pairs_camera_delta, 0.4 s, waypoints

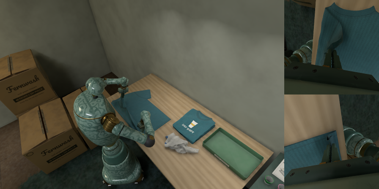R -1 361 1648, -14 85 51, -81 20 -55, 4. L -223 30 1953, -15 84 52, 81 -20 56, 4. Base. Camera 1428, -14 -73 -67

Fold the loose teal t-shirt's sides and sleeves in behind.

R: position x=+0 y=+0 z=+0 rotation rx=-0.1 ry=-0.1 rz=+0.1 grip=+1 | L: position x=+0 y=+1 z=+1 rotation rx=-0.1 ry=-0.1 rz=+0.1 grip=+1
